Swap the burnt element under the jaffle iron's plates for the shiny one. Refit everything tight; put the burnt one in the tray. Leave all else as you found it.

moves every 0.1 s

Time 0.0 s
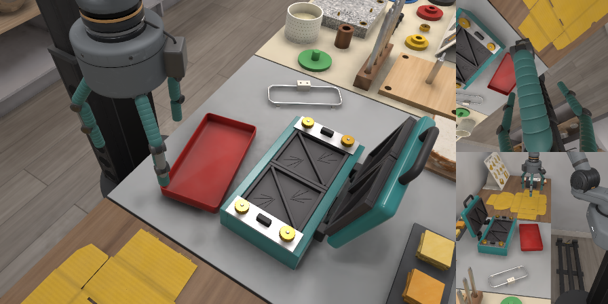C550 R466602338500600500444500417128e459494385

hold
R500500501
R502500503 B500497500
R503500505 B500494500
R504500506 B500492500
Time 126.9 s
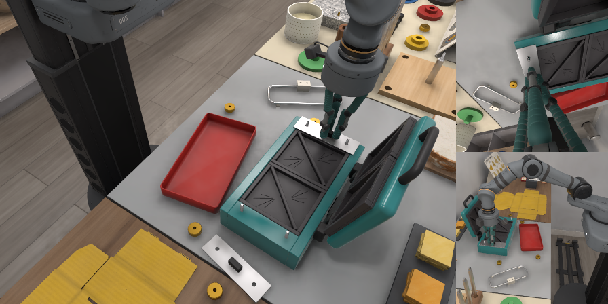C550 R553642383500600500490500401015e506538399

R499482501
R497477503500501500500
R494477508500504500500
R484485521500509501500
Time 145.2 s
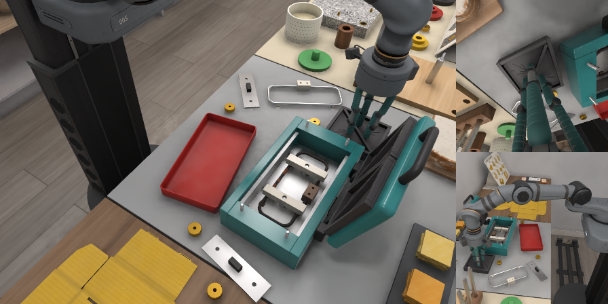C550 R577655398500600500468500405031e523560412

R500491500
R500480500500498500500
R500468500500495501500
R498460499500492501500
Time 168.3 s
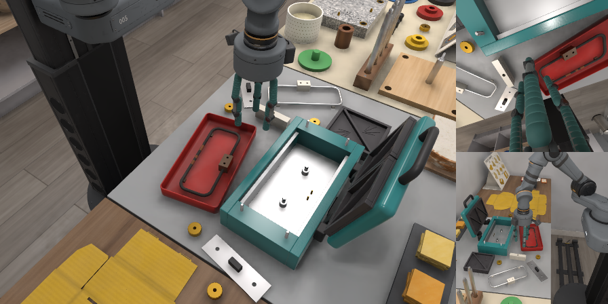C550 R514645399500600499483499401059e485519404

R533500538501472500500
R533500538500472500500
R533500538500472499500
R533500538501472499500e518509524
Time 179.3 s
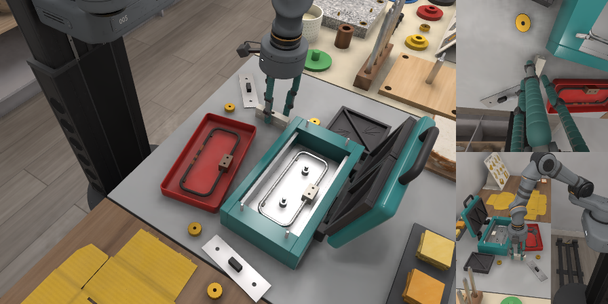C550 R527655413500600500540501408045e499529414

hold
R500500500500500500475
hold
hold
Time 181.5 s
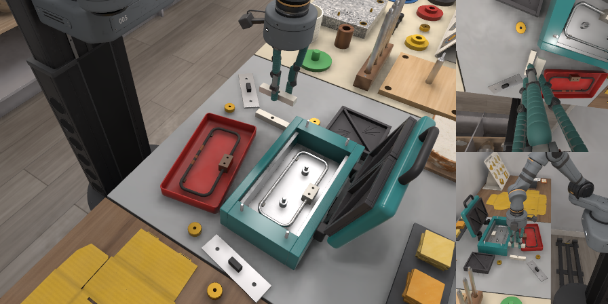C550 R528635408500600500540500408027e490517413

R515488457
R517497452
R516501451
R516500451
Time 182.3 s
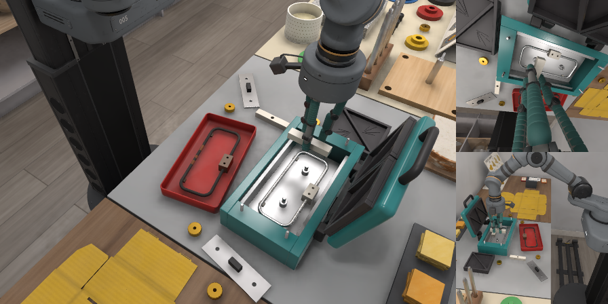C550 R540635370500600501541501409027e495528392

R505520488
R502524496
R501524500
R500521500
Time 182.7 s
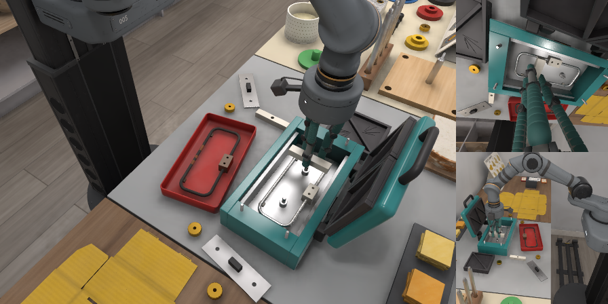C550 R541645368500600500541500409027e499535389

R500512500
hold
hold
hold
hold
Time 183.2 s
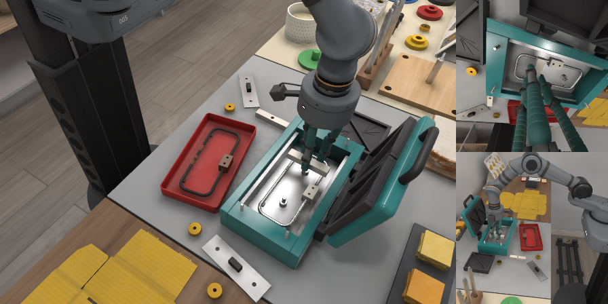C550 R541647368500600500541500409027e499537389

R500503501
R499505501
R500507501
R500507500
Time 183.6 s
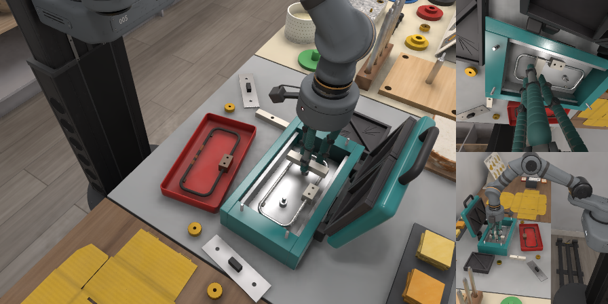C550 R540649368500600500540500409027e500538389

hold
hold
hold
R500504500
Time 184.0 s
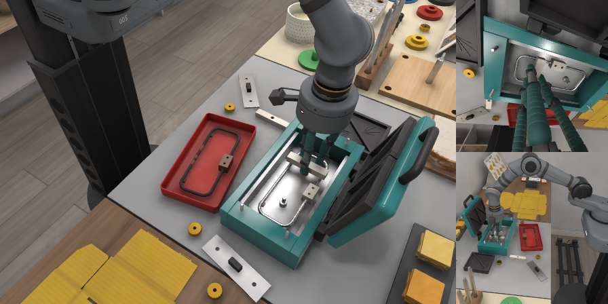C550 R541650368500600500541500409027e500538389

R500509500
R500511500
R500510500
R500511500
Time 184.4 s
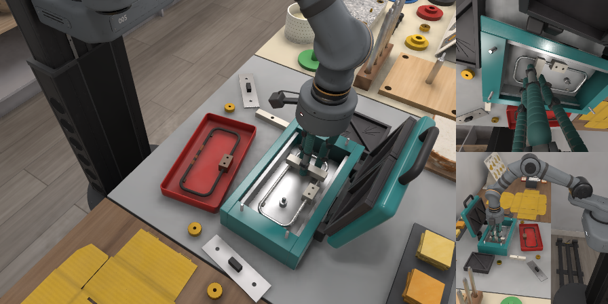C550 R541652368500600500540500409027e501540388

R500510500
R500505500
R500500500
R500499500
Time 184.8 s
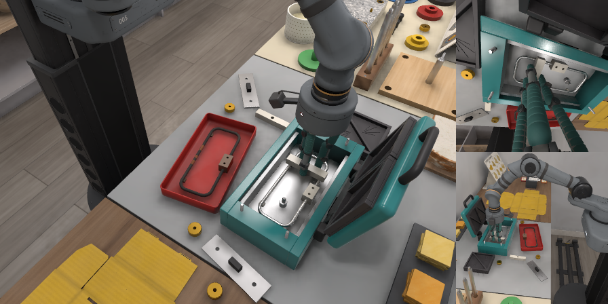C550 R541652368500600500540500409027e501540388

hold
hold
R500499500500500500513
hold
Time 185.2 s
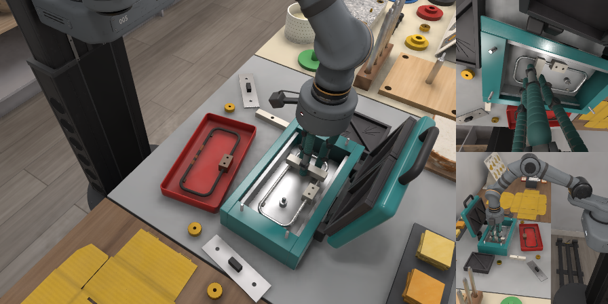C550 R541652368500600500540500409030e501540388

hold
hold
hold
hold
R500494500
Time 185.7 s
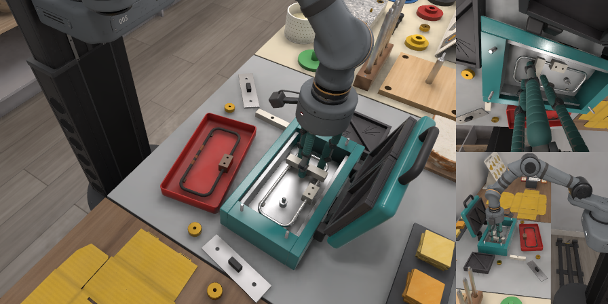C550 R541652368500600500540500409040e501539388

R500485500
R499473501
R499461502
R496461513
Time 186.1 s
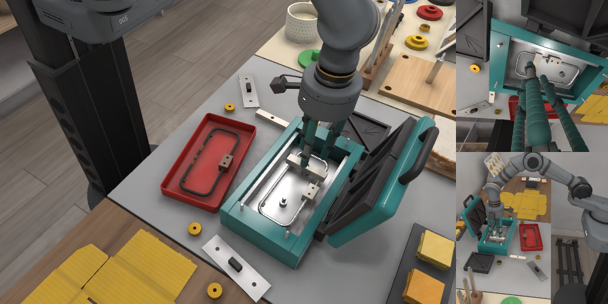C550 R540640368500600500540500409040e498532390

R490475531e485477518
R485489545500500501503e486479524
R482497550
R483500552
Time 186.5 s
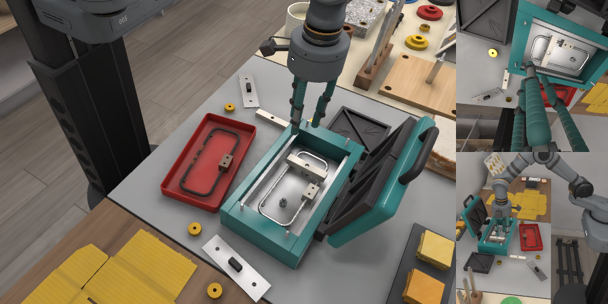C550 R535633385500600499540499409043e492522400

R483500552
R483502551
R484507548
R488518537
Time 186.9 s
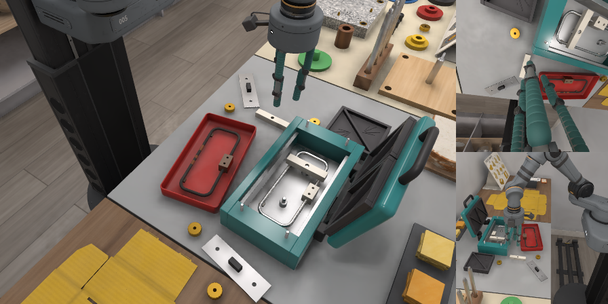C550 R528635408500600499540499409043e490517412

R494532519
R498539505
R499535500
R500523499
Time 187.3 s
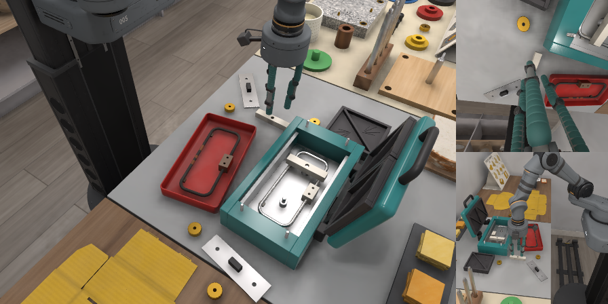C550 R527649413499600500540500409043e497525415

R500510500
hold
hold
R500507499
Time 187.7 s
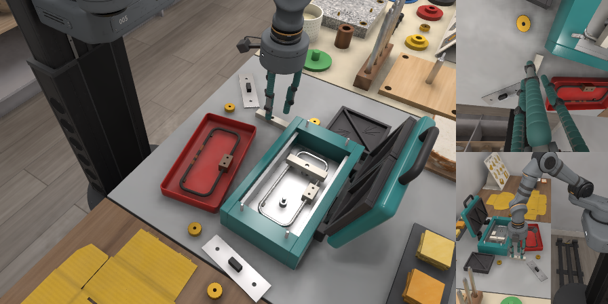C550 R527652413500600500540500409043e498527414

R500514499
R500517500
R500514500
R500508500
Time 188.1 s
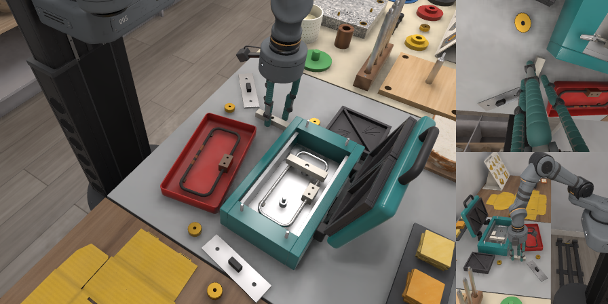C550 R527658412499600500541500409043e501531414

hold
hold
R500500500500500500477
hold
hold
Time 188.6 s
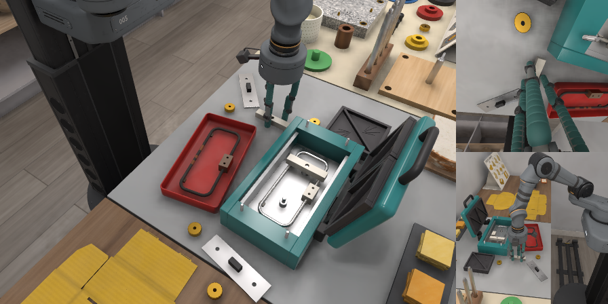C550 R527659412500600500540500409038e501532414

hold
hold
hold
hold
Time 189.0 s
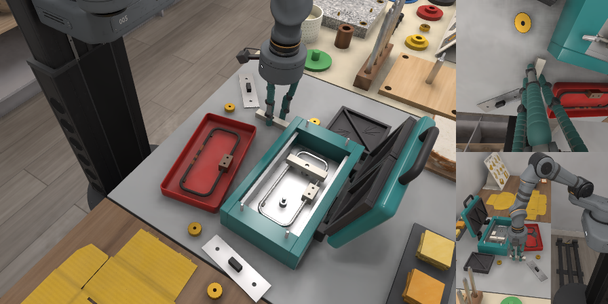C550 R527659412500600500540500409028e501532414

hold
R500500500500500500490
hold
hold
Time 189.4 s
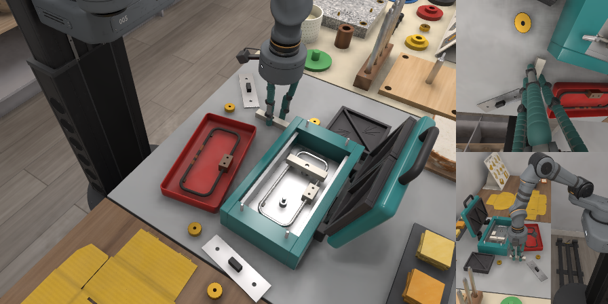C550 R527659412500600500540500409027e501532414

hold
hold
R500488500
R500474500
R499461500
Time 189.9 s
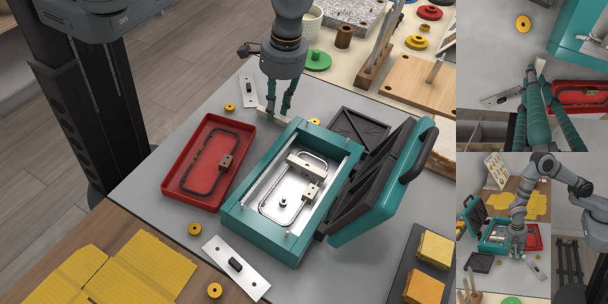C550 R527653412500600500541500409027e499528414

R500454499
R500454492
R500461482
R500477467
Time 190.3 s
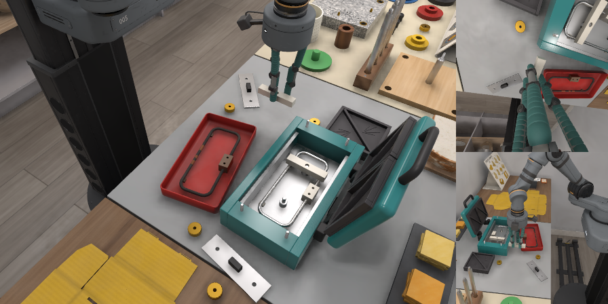C550 R527634409500600500541500409027e489516412

R501493454
R501500448
R501501447
R501500449
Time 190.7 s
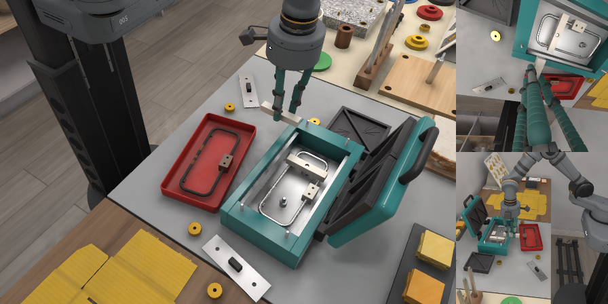C550 R526633388499600501541501409027e487518400

R500500449
R501500449499500499500
R501500449
R500500449
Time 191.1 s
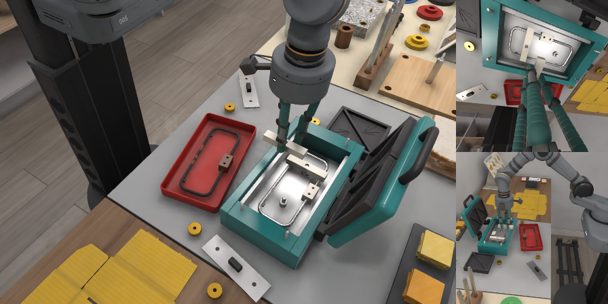C550 R526633366500600501540501409027e486523388

R500502451
R501508462
R501515475
R501521488
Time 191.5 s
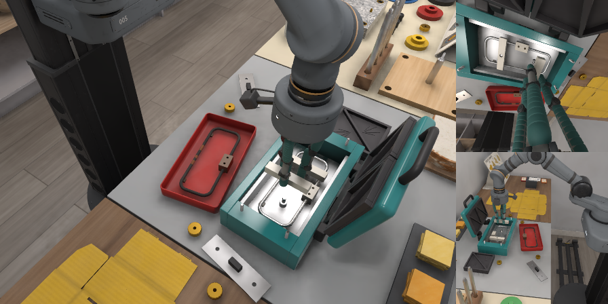C550 R526636349500600501540501409027e487530379

R501523497
R501523500
R500521501
R500513500
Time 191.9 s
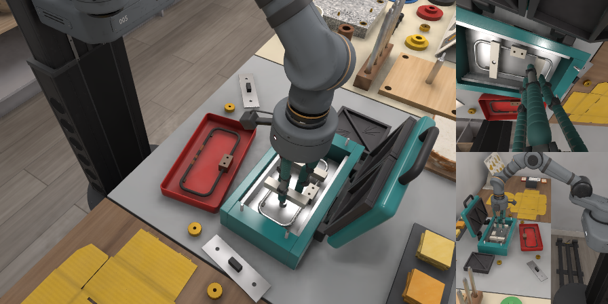C550 R526646348500600500540500409027e489536377

hold
hold
hold
R500502500
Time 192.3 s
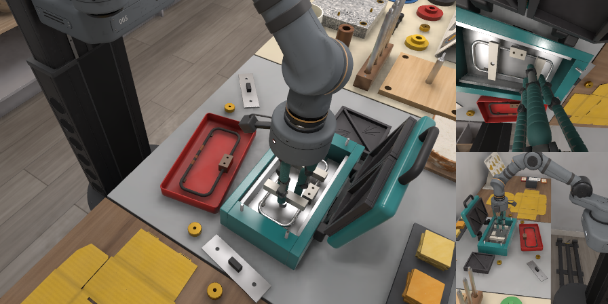C550 R526647348500600500540500409027e489537376

R500504501
R500506501
R499506501
R500504500
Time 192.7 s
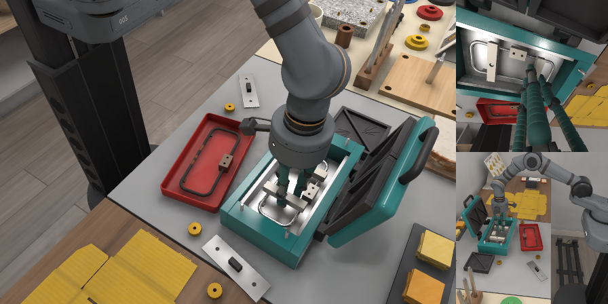C550 R526649348500600500540500409027e490538376

R500502500
hold
hold
R500504500
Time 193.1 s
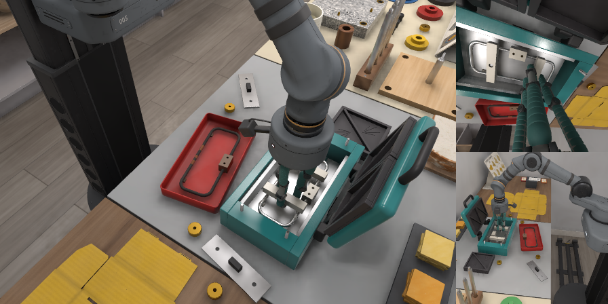C550 R526650348500600500540500409027e490539376

R500508500
R500510500
R500510500
R500510500
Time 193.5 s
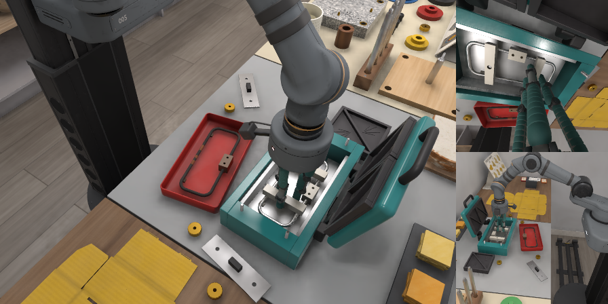C550 R526652348500600499540500409027e491540376

R500509500
R500504500
R500499500
R500498500
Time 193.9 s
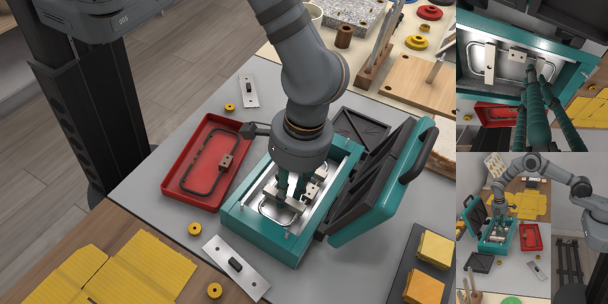C550 R526652348500600500540500409027e491540376

hold
hold
R500498500500500500513
hold
hold
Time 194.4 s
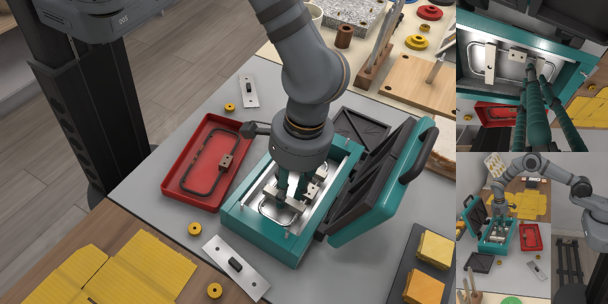C550 R526651348500600499540500409034e491539376

hold
hold
hold
R499495501501501500500e494499500
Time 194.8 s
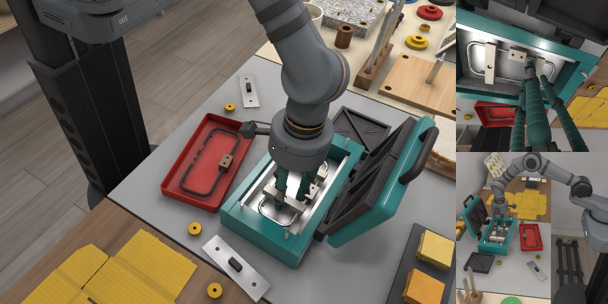C550 R526651348500600500540500408040e491539376

R500486500
R500473500500503499500
R501462501500507500500
R508463509500510501500
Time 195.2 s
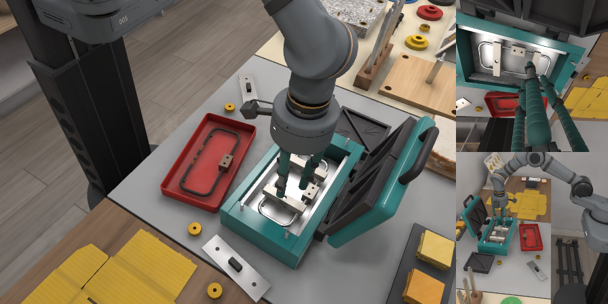C550 R526638348500600500533500406040e487533378

R522475522500512500500
R533489533500512500497
R537496537500512501500
R537500538500512501496
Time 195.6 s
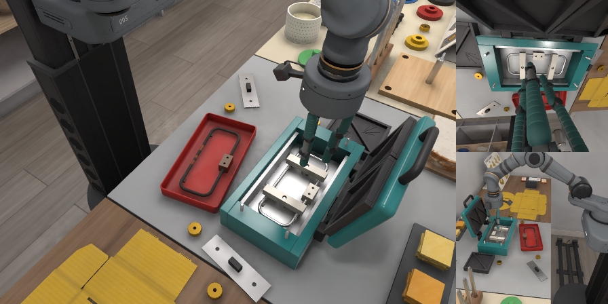C550 R540633362500600500515500401036e494531386

R537500538500511500500
R537500538500511500500
R537500538500511500500
R537501538500511499500
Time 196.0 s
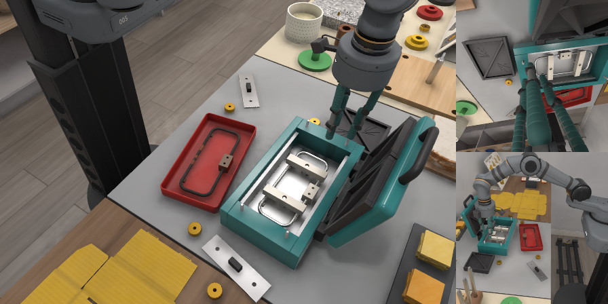C550 R557633378499600500498500400036e506535397

R537501537500511499500
R536500537500511500496
R537500538500511500500
R532510532500511499500
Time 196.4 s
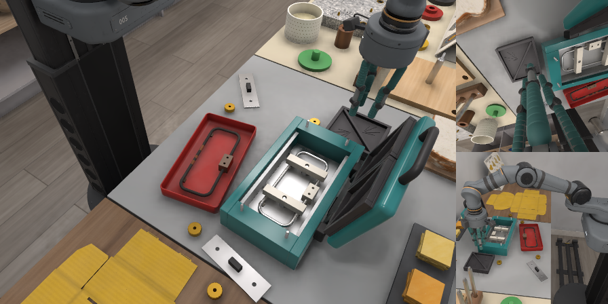C550 R573634394499600500481500402032e518542409

R521525521500511499500
R510533509500510499500
R504532502500507499500
R501523499500505499500
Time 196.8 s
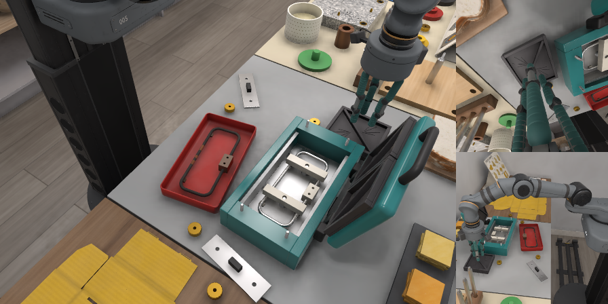C550 R577647398499600500468500405032e524553413

R500511499
R500502499
hold
hold
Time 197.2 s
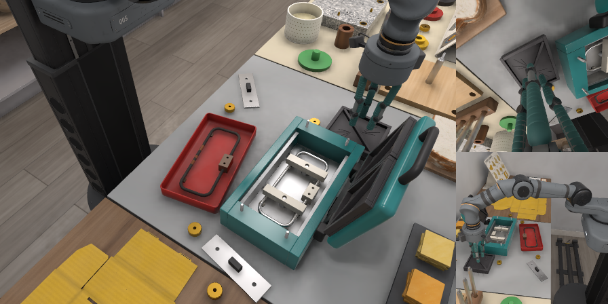C550 R577648398500600500467500406032e524554413

hold
R500508500
R500515500
R500518500
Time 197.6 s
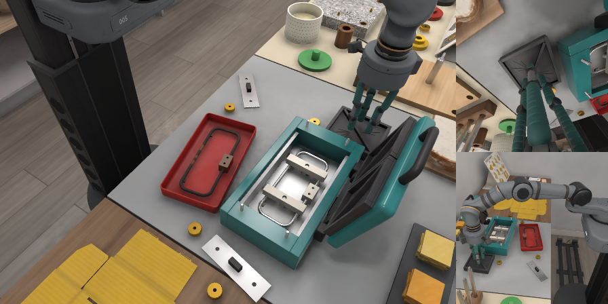C550 R577652398500600500467500405032e524556413

R500515500
R500509500
hold
hold
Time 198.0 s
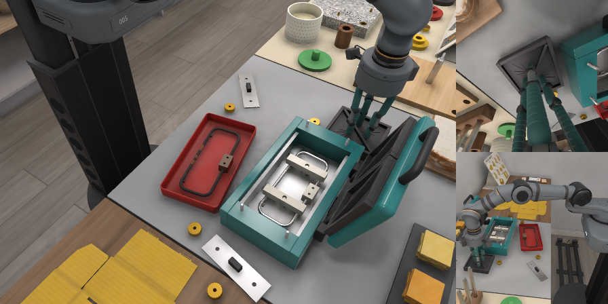C550 R577655398500600500467500405032e525559412

R500500500500500500476
hold
hold
hold
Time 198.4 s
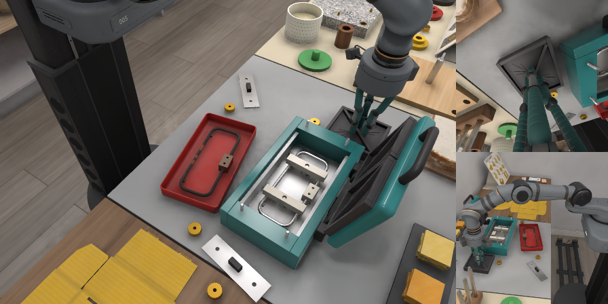C550 R577655398500600500467500405015e525559412

hold
hold
hold
hold
